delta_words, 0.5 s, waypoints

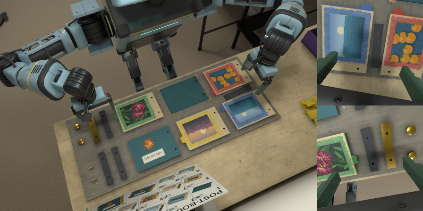R -269 810 387, 1 100 -1, -92 1 -39, 110. L 333 811 519, -12 99 -4, -29 0 96, 110. Base. Camera 954, -4 89 45, 100 4 0

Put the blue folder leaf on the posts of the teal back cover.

R up 1 L right 21 down 2 away 7 tipaway 2 cw 2 tipright 6
